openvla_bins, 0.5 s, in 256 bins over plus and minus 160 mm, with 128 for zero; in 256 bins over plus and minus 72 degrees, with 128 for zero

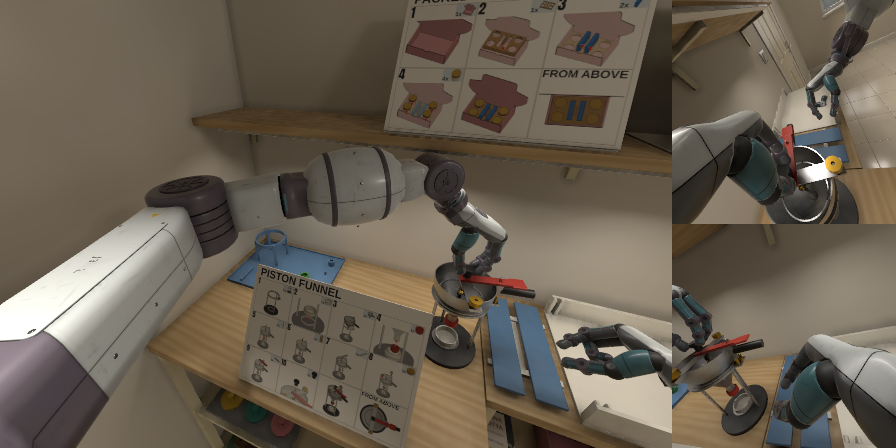R 492 271 554, -68 37 63, 46 -46 76, 10, tips 21 37 153, 23 80 154, 8 54 93. L 317 101 621, 2 86 51, -100 5 -4, 20, tips 22 -36 153, 30 -77 155, 5 -76 154. Base. Camera 696, 0 -85 -52

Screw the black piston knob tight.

128 128 128 128 128 128 22 128 128 128 128 128 128 128 128 128 129 128 128 128 79 99 65 128 133 128 128 121 127 128 123 128 128 128 128
